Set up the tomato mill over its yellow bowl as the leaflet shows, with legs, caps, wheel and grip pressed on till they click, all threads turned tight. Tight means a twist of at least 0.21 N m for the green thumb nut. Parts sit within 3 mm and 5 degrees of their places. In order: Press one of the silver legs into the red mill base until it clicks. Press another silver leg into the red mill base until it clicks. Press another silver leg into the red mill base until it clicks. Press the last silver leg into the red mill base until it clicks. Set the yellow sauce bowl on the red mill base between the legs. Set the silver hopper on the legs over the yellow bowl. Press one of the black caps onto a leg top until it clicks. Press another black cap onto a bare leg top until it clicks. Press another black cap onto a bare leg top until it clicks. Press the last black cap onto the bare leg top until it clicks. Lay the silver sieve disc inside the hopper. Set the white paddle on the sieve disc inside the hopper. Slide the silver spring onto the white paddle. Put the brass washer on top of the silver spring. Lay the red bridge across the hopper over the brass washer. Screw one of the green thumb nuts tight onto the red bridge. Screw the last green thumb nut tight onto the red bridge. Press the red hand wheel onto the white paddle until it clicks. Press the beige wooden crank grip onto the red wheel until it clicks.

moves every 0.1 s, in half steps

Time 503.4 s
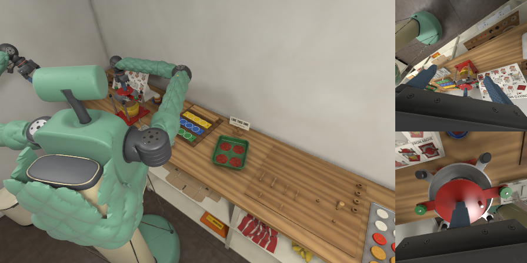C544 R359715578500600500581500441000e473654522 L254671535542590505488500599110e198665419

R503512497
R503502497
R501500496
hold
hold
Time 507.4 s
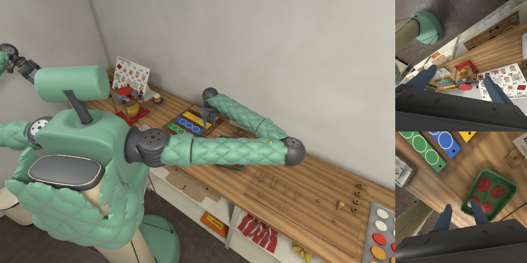C544 R512718484500600500593500536044e588661383 L254671535542590505488500599110e198665419

R595514441500484500500
R597514441500484500500
R595514441500482500500e480506393 Le502498509
R597514441500482500500e473510398
R597514441500482500500
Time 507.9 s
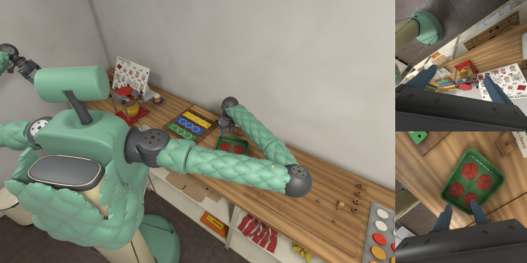C544 R540722467499600500586500552044e582663350 L254671535542590505488500599110e198665419

R595514441500482498500
R597514439498482498500
R597512439500484500500e467500425
R597514439500484500500e468502432
R597514439500482500500e469500436
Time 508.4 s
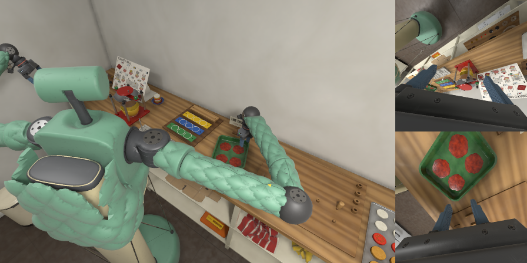C544 R565726452499600500576500565044e573663328 L255671535542590505488500599110e198665420

R597514439500482498500e470502449
R597514439500482498500e472502451
R595514441500482500500e476498460
R595514441500482500500e479496467
R597514439500482498500e479498467
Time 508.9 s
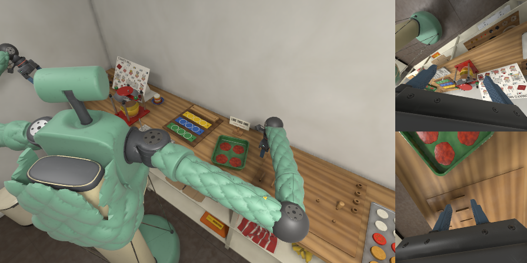C544 R591731436499600500564500577044e566663314 L255671535542590505488500599110e198665420

R595516441500482498500e484500478
R595518441500482500500e486500479
R593520440500484500500e490500488
R597520439500484498500e493500492
R595520441500482498500e497498495
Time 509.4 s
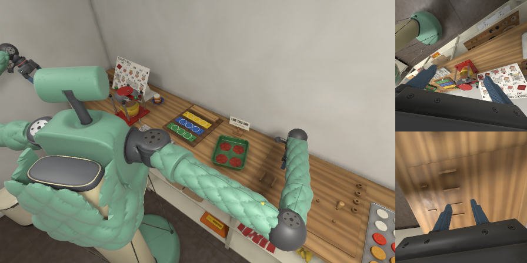C544 R614735422499600500553500585044e562663309 L255671535542590505488500599110e198665420

R593522440500482498500e500502500 Le501502504
R592522442498482498500e503506505
R594522443500482498500e505504507
R593526440500482500500e511504515
R592524442500484500500e513504517 Le501508504
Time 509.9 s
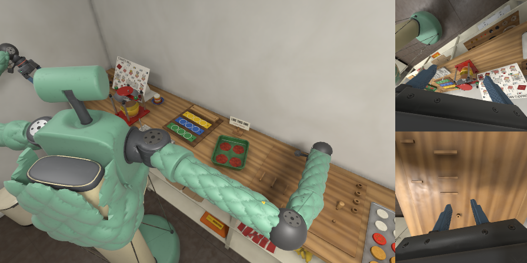C544 R641743405499600500536500593044e562663309 L255671535542591505488500599110e198665420

R595524441498482498500e512510519
R592518442500482498500e514506521
R592522442500482498500e518510529
R593524440500482498500e521512533
R593520440498484498500e528508543
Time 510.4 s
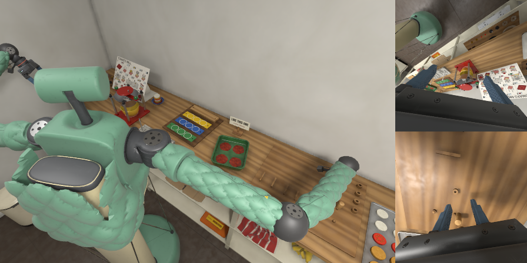C544 R666750389499600500521500598044e567666316 L255671535542591505488500599110e198666420

R588520445498484500500e528510549
R578516451500486498500e529512547
R564514459500488498500e524512542
R543508470500492498500
R524500485500494498500
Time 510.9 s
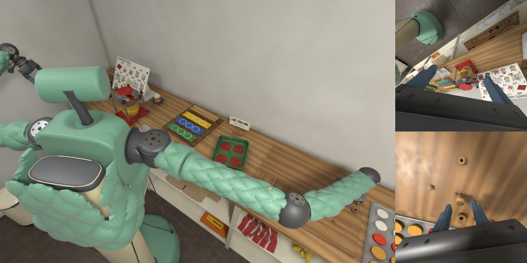C544 R684755379499600500510500599044e573669327 L255671535542591505488500599110e198666420

R510498492
hold
hold
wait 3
R496496499
R494496501
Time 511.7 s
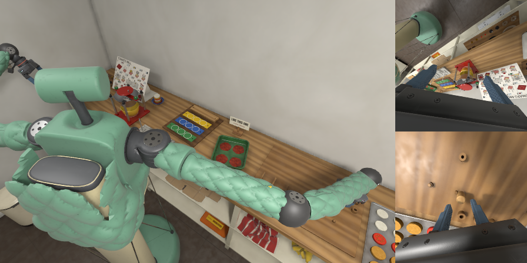C544 R684755379500600500509500600044e573669328 L255671535542591505488500599110e198666420

hold
hold
R497496497
hold
R498502498
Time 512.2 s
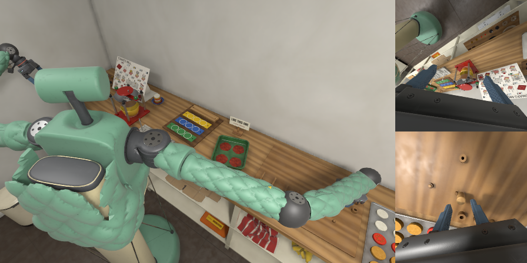C544 R684755379500600500509500600044e573669327 L255671535542591505488500599110e198666420

R498516500
R498530500
R498542500
R497544497
R498534498e505510513
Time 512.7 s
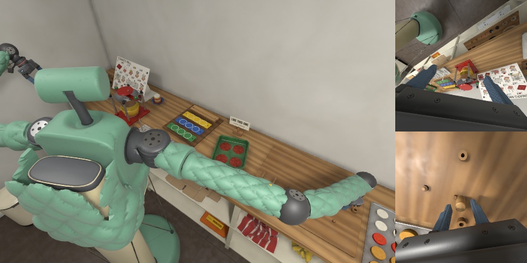C544 R684764379500600500509500600044e574670330 L255671535542591505488500599110e198666420

R498520500e502510509
Re505508507
R497498497
hold
R498496500500500500460
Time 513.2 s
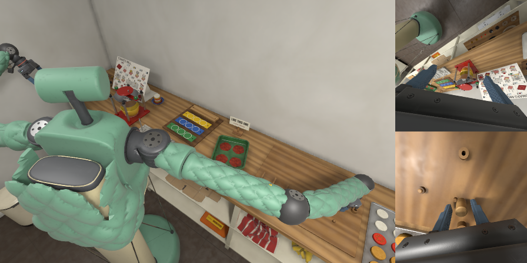C544 R684767378500600500509500600044e575671331 L255671535542591505488500599110e198666420

R498496500500500500460
R498496500500500500460
R498496498500500500466
hold
hold
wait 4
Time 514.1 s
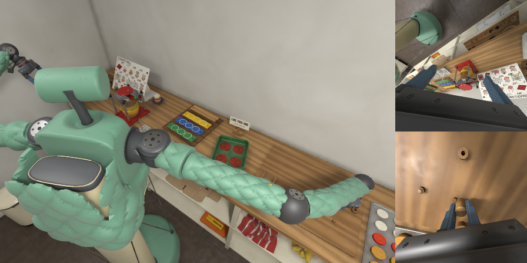C544 R684767379500600500509500600023e575671331 L255671535542591505488500599110e198666420

R496482499
R496464499
R487444505
R472434514500498500500e482484468
R445442529500496500500e475490454
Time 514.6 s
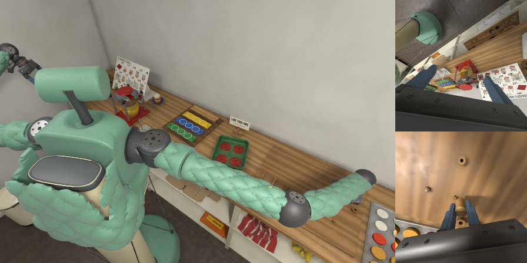C544 R681758380500600500509500600023e573668326 L255671535542591505488500599110e198665420

R418456546500494500500e472486449
R407468553500492500500e477490456
R404470557502492502500e476488460
R401470559502492502500e479490467 Le499494504
R404470555500494502500e482490471
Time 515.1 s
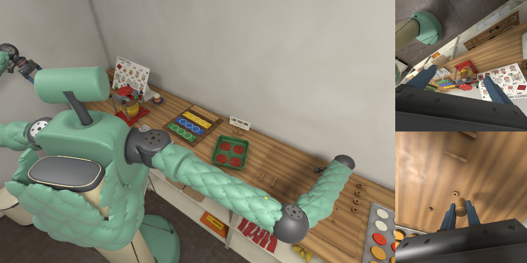C544 R658749394500600500502500600023e566665314 L255671535542591505488500599110e198666420

R404470557500494502500e486490479
R404472555502492502500e484494478
R404470557502492500500e489494483 Le498488498
R404470555500494500500e494490490
R402472557500492502500e497496495
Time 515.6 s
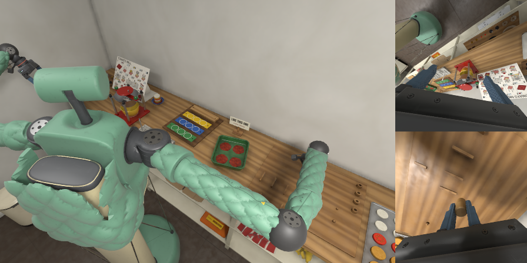C544 R633741409501600499496501600023e562663309 L255671535542591505488500599110e198664419

R404468557502492502500e498496498
R406472557502492502500e502498502 Le502504502
R407474553500492502500e505496505
R404472555500492502500e508498510
R406474555e513498517
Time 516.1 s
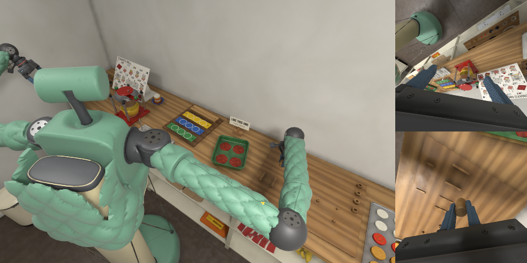C544 R611735423500600499489501599023e562662309 L255671535542591505488500599110e198665420

R406478555500494500500e516500522
R406480555502492500500e518500529
R406480557502492502500e522502531
R406480555500492502500e525502536
R406480555500492500500e528502543
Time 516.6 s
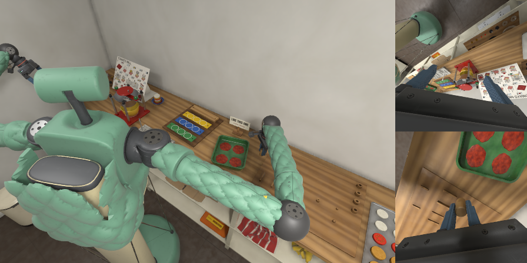C544 R586729439500600500483500599023e567662316 L255671535542591505488500599110e198665420

R406480555500494500500e530502549
R406482555500494502500e534502561
R404482557502492502500e535498567
R404482555502492502500e534500571
R404480555500492500500e538500580
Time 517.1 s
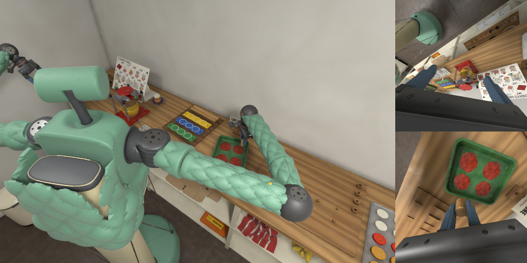C544 R558724456500600500476500597023e575662331 L255671536542591505488500599110e198665420

R406480555500492500500e536502588
R406482555500492502500e537500596
R404480555502494502500e533498603
R407482553502494500500e530498609
R404480555500492500500
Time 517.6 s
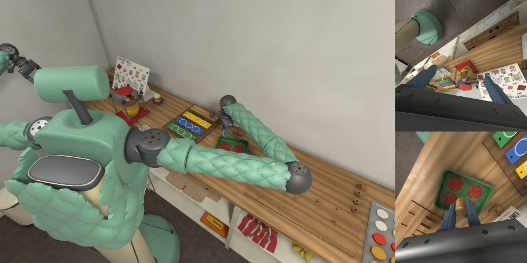C544 R532719471500600500469500595023e584662356 L255671536542591505488500599110e198665420

R408480556500492502500
R406480555500492502500
R407482553502494500500
R407482553502494500500
R407480553500492500500e496490640 Le500498508
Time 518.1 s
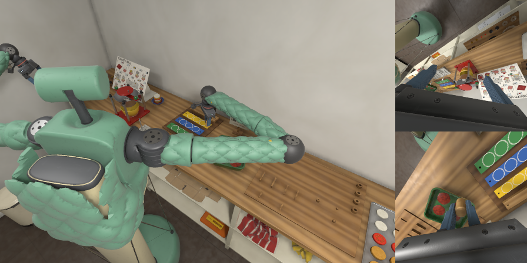C544 R510715485500600500464500593023e588661389 L254671536542591505488500599110e198665419

R406480555500492500500e489486647
R408480556500494500500e484486640
R406480555500492502500e474488642
R406480555502492502500e464488639
R406480555502492500500e461488635
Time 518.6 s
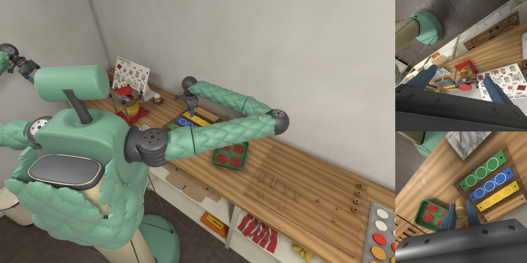C544 R482710502500600499457501590023e582657426 L254671536542590505488500599110e198665419

R409482554502494500500e454490629
R409482554500494502500e446488625
R407480553500492502500
R409480554502492500500
R409480554502492500500
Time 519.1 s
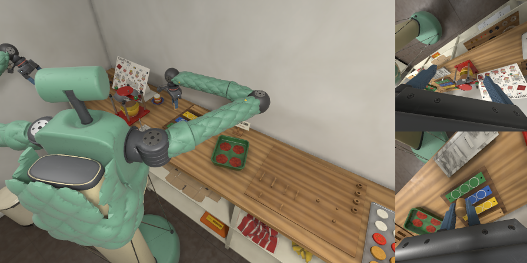C544 R456705518500600499451501587023e568654459 L254671536542590505488500599110e198666419

R409484554500494500500e426486607
R407486553500494500500
R407488553502494500500
R406488555502492502500
R408490556502492502500
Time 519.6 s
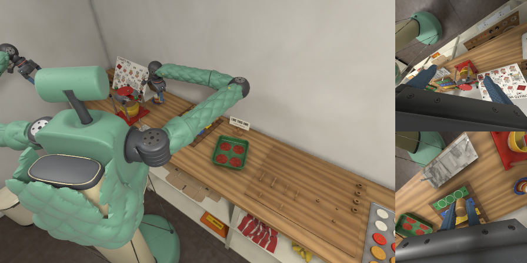C544 R433703531500600499446501584023e547651484 L254671536542590505488500599110e198666419

R409490554502492500500e409492581
R407490553502492500500
R404488555502492500500
R404492555500494500500
R406490557500494500500
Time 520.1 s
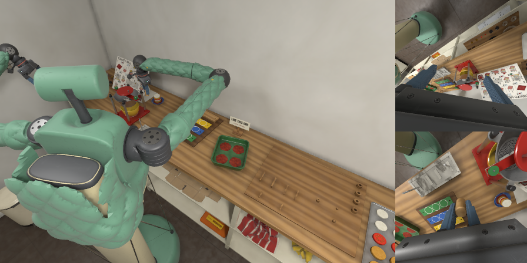C544 R405700548500600499440501580023e523649503 L254671535542590505488500599110e198665419

R408490556502492502500
R411488554502492502500e397496549
R409488554502492500500e389494548
R409488554502492500500e388500543
R416492549502492500500e394502536
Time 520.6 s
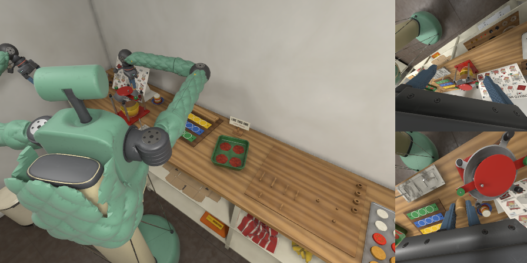C544 R380698564500600499434501575023e497648516 L254671536542591505488500599110e198665419

R430496542
R451500530
R472506516502498502500
R491504504
hold
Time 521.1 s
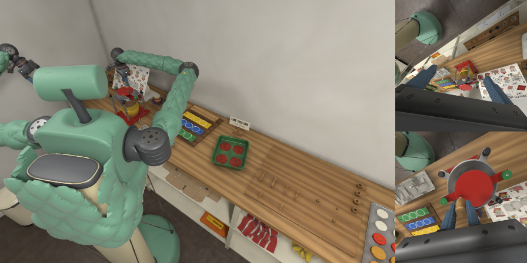C544 R367699572500600499432500573023e484648520 L254671536542590505488500599110e198665419

R503496497
hold
hold
hold
R505498497
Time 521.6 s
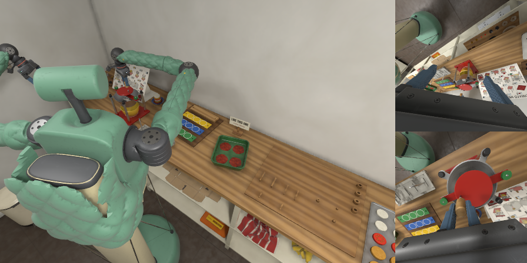C544 R367699572500600499432500573023e484648520 L254671536542590505488500599110e198665419

R507498495
hold
hold
hold
hold
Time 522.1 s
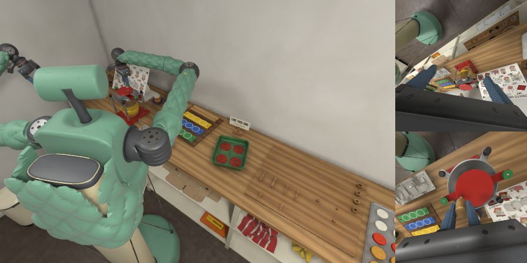C544 R368700571499600499432500573023e485648520 L254671536542590505488500599110e198665419

R500510498
R501524496
R503532497
R502528498
R502526498
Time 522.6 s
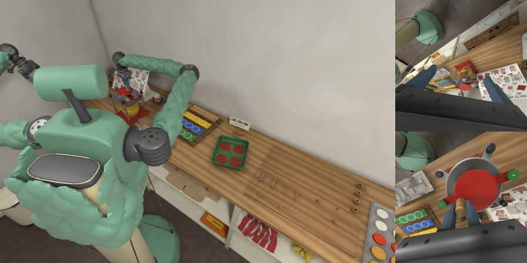C544 R368707572500600499432500573023e485652520 L254671536542590505488500599110e198665419

R501524496
R501520496
R501516496
R503508497
hold
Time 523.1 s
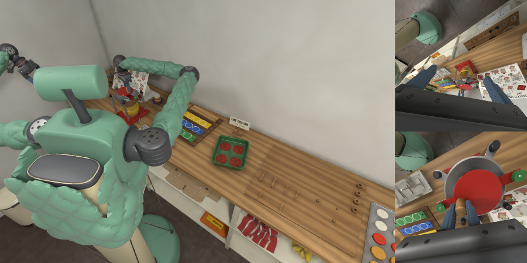C544 R368711571499600500432500573023e485654520 L254671535542590505488500599110e198665419

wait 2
R502506498
R502512498
R500518498
R500522498
R500522498
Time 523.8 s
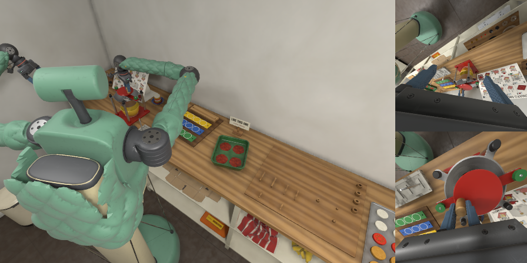C544 R368711571499600500432499574023e485655520 L255671535542590505488500599110e198665419

hold
hold
R500516498
R500512498
R500506498
R500502498
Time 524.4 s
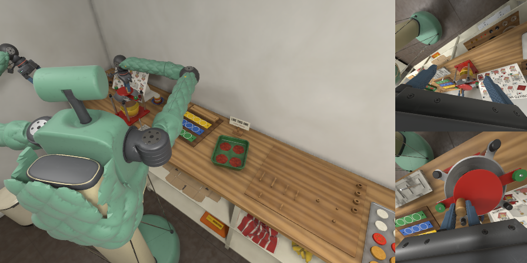C544 R368711571499600499432500574023e484655520 L254671536542590505488500599110e198665419

R500498498
R500494498
hold
hold
R503494497502500500500
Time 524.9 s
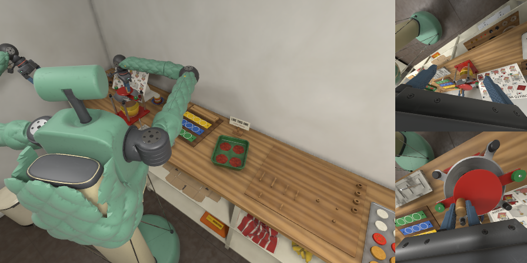C544 R368711572500600499432501573023e484655520 L254671536542590505488500599110e198666419

hold
R503494497502500500521
hold
hold
hold
hold
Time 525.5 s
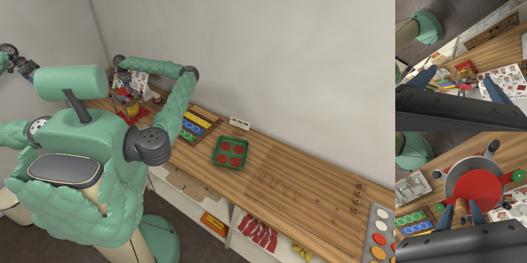C544 R368711572500600500432500573044e484654520 L254671536542590505488500599110e198665419

hold
hold
hold
R501484496
R501464496
R501438496
